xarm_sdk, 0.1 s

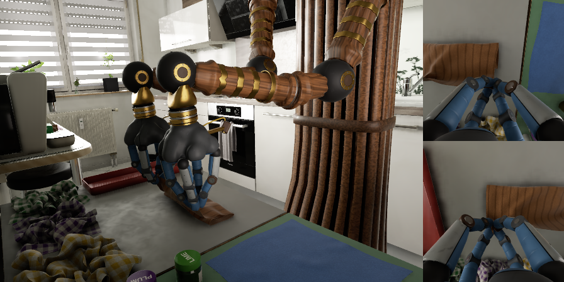R 674 -98 827, -8 0 -100, 71 70 -6, 9, tips 0 -15 177, 13 0 176, -1 14 175, -8 0 173. L 680 114 830, -9 0 -100, -70 71 6, 1, tips 0 8 181, 11 0 179, 1 -13 179, -8 -3 183. Base. Camera 1007 630 1100, -58 -79 -22, -80 60 -5
right.set_servo_cartesian([673.8, -97.9, 827.1, -176.5, -3.3, 134.6])
right.set_gripper_position(39)
right.move_thumb(0.0, -14.5, 176.8)
right.move_index(12.6, 0.4, 175.6)
right.move_middle(-0.5, 14.1, 175.1)
right.move_ring(-7.7, 0.4, 173.1)
left.set_servo_cartesian([680.4, 114.0, 830.2, 176.4, -3.5, -135.4])
left.set_gripper_position(5)
left.move_thumb(0.0, 8.0, 181.0)
left.move_index(11.2, 0.0, 178.7)
left.move_middle(0.7, -12.7, 179.2)
left.move_ring(-8.4, -2.7, 183.1)
base.move(0.0, 0.0, 0.0)

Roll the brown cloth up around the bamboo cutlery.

right.set_servo_cartesian([675.1, -98.0, 825.6, -176.5, -3.3, 134.6])
right.set_gripper_position(0)
right.move_thumb(0.0, -6.8, 172.5)
right.move_index(0.5, 0.4, 168.6)
right.move_middle(0.4, 3.7, 169.2)
right.move_ring(-1.5, 0.2, 170.0)
left.set_servo_cartesian([682.5, 114.4, 829.2, 176.4, -3.5, -135.4])
left.set_gripper_position(0)
left.move_thumb(0.0, -9.3, 170.7)
left.move_index(-7.1, -0.4, 168.0)
left.move_middle(-0.2, 6.5, 167.9)
left.move_ring(19.0, 0.0, 168.3)
base.move(-0.1, 0.0, 0.0)
